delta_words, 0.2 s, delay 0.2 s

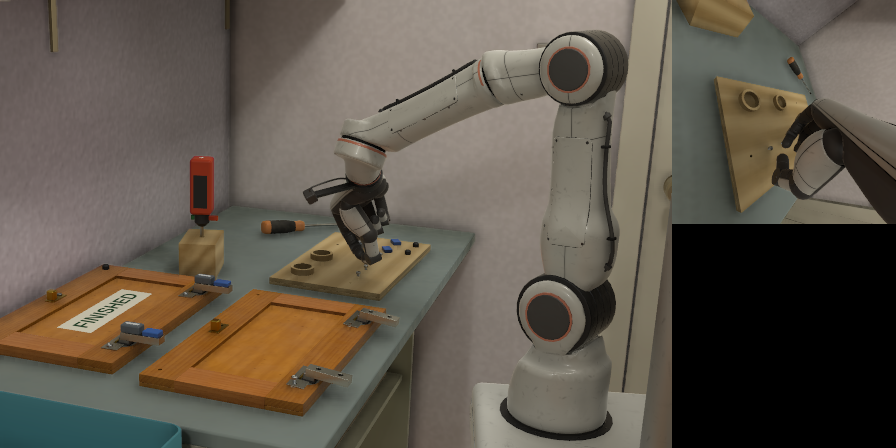R 75 546 1737, 32 94 9, -32 1 95, 3, tips 24 49 155, 26 85 157, 9 62 105, -14 57 94, -30 55 84. Camera 1391, 1 26 96, 100 -3 0

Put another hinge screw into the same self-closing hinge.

R right 1 down 13 away 8 tipaway 1 cw 1 close 1t500500500i500500500m500500500r500501500l500500500
